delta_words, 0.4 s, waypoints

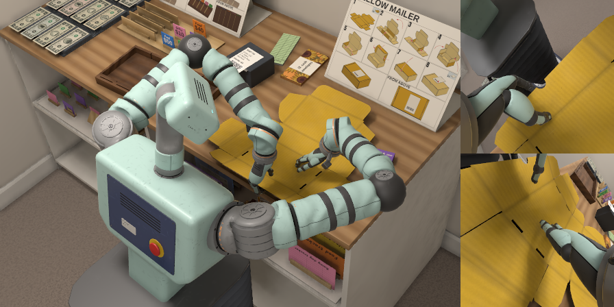R 152 1411 1228, 22 96 -19, -71 29 64, 27, tips 47 87 62, 21 121 78, 2 133 80. L -8 1377 1197, 34 86 38, 57 -51 64, 30, tips 13 -18 105, 18 -62 106, 4 -59 105. Base. Camera 2230, -6 72 69, 100 8 0

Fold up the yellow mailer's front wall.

R down 8 near 1 tipnear 3 tipright 2 close 15t500500500i501500502m505488513 L right 28 up 13 away 36 tipnear 7 ccw 1 tipleft 7 close 12t500500500i499507499m500499500 B500500500
